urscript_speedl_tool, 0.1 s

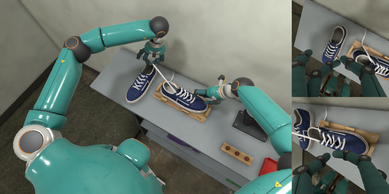R 180 768 347, -42 87 26, 86 47 -19, 29, tips 0 -32 146, 12 -8 133, -12 37 146. L -39 687 512, -16 98 10, 97 18 -14, 30, tips 0 8 145, 12 -73 147, -12 -7 146. Base. Camera 1693, -9 90 42, 99 10 0

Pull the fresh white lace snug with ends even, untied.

speedl(in_tool([0.000, 0.000, 0.000, 0.00, 0.00, 0.00]), a=5) # right
rq_move(195) # right
set_thumb([0.000, 0.000, 0.000]) # right
set_index([0.000, 0.000, 0.000]) # right
set_middle([0.000, 0.000, 0.000]) # right
speedl(in_tool([0.005, -0.011, -0.008, 0.00, 0.00, 0.00]), a=5) # left
rq_move(196) # left
set_thumb([0.000, 0.000, 0.000]) # left
set_index([0.000, 0.000, 0.000]) # left
set_middle([0.000, 0.000, 0.000]) # left
set_base([0.000, 0.000, 0.00])
